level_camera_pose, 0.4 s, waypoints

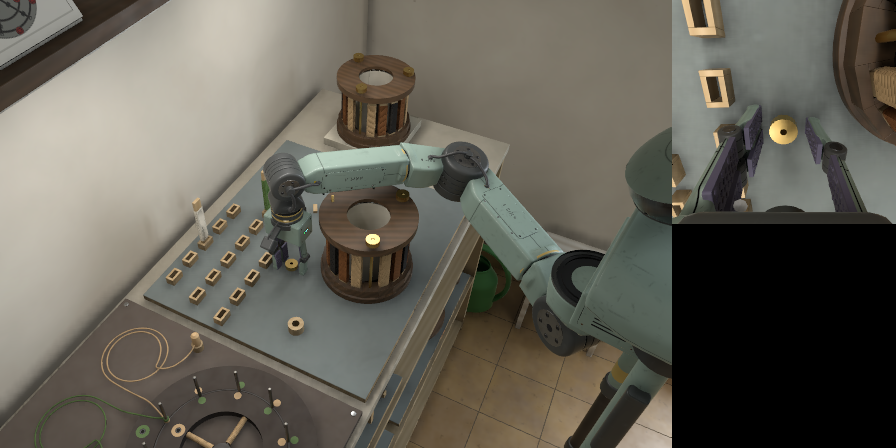R -98 1019 872, 0 100 0, 87 0 -49, 44. Base. Camera 1916, 0 72 70, 100 0 0
R475755468500600500587500451044 B500500500

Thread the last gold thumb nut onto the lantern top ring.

R475755468499600500587501451019
